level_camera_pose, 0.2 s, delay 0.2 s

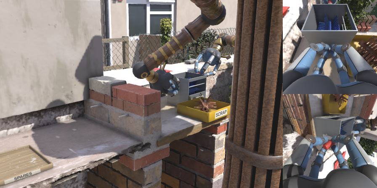R 346 334 1732, -56 65 -52, -82 -54 20, 23, tips 0 -22 179, 22 0 178, -1 21 179, -21 0 180. L 175 391 1570, 63 49 60, 74 -62 -28, 5, tips 0 13 179, 14 -1 179, 0 -11 179, -11 0 178. Base. Camera 488, 0 25 97, 100 1 0
R587583683444565448418446520023t500500500i500500500m500500500r500500500 L544598643563549560574438472005t500500500i500500500m500500500r500500500 B500500500

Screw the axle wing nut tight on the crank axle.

R586584683444565448418446520009t500504498i497501499m502496498r506499497 L544598643568535564567434466000t500498498i496503498m500504498r503499499
